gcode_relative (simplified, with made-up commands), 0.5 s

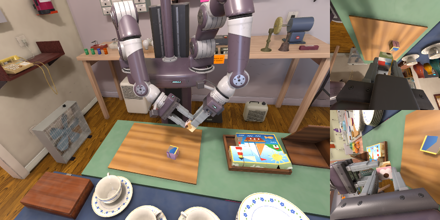R 373 145 910, 12 79 -60, 16 -61 -78, 38. L 374 179 915, 15 -61 -78, 98 0 19, 38. Base. Camera 894 202 1357, -78 -22 -59, -20 98 -9

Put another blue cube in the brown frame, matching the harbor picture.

T1 G91 G1 X-1.1 Y-3.6 Z2.1 A0.3 B-0.1 C0.0 S48.7
T2 G91 G1 X0.0 Y0.0 Z0.0 A0.0 B0.0 C0.0 S27.8
